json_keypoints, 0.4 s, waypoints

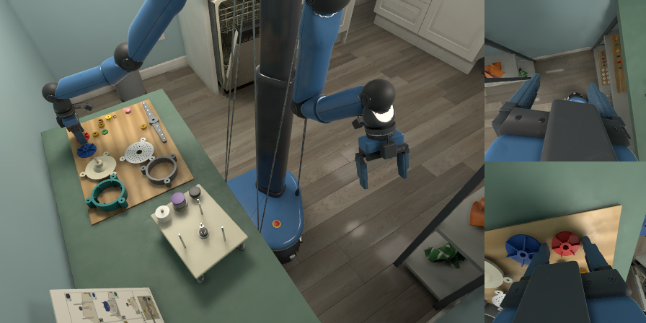R 435 -628 24, 0 0 -100, -50 -87 0, 66. L 254 497 267, 24 40 -88, 66 -73 -15, 94. Base. Camera 838 447 930, -52 -35 -78, -52 86 -4
{"right": {"points": [435.4, -628.7, 144.3, 456.7, -591.1, 24.4, 414.0, -665.8, 24.3]}, "left": {"points": [224.9, 448.7, 372.9, 292.1, 454.7, 258.5, 216.5, 538.4, 275.3]}, "base": [0.0, 0.0, 0.000]}

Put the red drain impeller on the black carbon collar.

{"right": {"points": [435.5, -628.4, 140.6, 456.9, -590.9, 20.7, 414.1, -665.6, 20.5]}, "left": {"points": [224.8, 448.7, 373.0, 292.0, 454.7, 258.5, 216.4, 538.4, 275.4]}, "base": [-0.1, -0.1, 0.000]}
